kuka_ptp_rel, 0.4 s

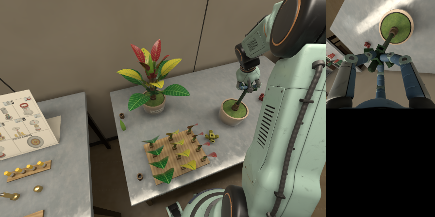R joints 34 26 101 -32 35 -39, 406 -391 281, 1 -45 -89, 86 46 -22, 17, tips 0 -20 146, 7 3 141, -19 11 146. Torso joints 288. Base. Head -20 53. Camera 41 185 811, 57 -21 -80, -34 -94 0

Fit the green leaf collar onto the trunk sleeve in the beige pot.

PTP_REL {A1 -2.15, A2 5.93, A3 3.12, A4 -18.40, A5 -5.17, A6 20.66}
GRIP(2.5)
